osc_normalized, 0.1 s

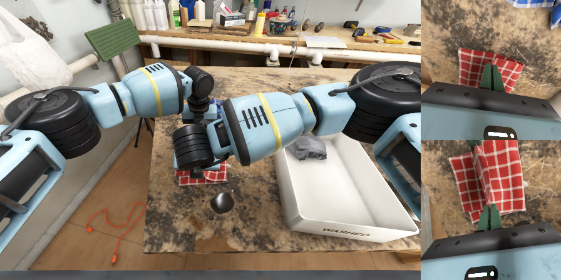R 460 32 64, 41 0 -91, 1 -100 0, 3. L 602 36 63, 0 0 -100, 0 -100 0, 3. Base. Head 0 47. Camera 184 0 483, 68 0 -73, 0 -100 0

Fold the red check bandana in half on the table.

[0.001, 0.034, -0.053, 0.000, 0.000, 0.000, 1.00, -0.005, 0.030, -0.049, 0.000, 0.000, 0.000, 1.00, 0.000, 0.000, 0.000, 0.000, 0.000]
